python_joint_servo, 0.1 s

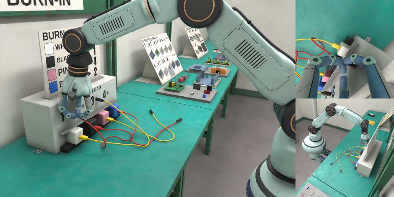R joints 13 32 71 1 57 10, 597 -145 896, 14 -6 -99, 91 -39 15, 2, tips 0 -12 131, 8 0 135, -8 -1 135. Torso joints 155. Base. Camera 351 603 1254, 1 -93 -36, -100 -2 3
arm.servo_j([0.228, 0.551, 1.246, 0.021, 1.000, 0.172])
arm.gripper.move(0.002)
arm.move_thumb(0.000, -0.012, 0.131)
arm.move_index(0.008, 0.000, 0.135)
arm.move_middle(-0.008, -0.001, 0.135)
torso.move(0.155)
base.move(0.000, 0.000, 0.000)

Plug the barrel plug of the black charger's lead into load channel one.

arm.servo_j([0.227, 0.546, 1.253, 0.021, 0.998, 0.174])
arm.gripper.move(0.000)
arm.move_thumb(0.000, -0.011, 0.130)
arm.move_index(0.000, -0.001, 0.129)
arm.move_middle(0.000, -0.001, 0.129)
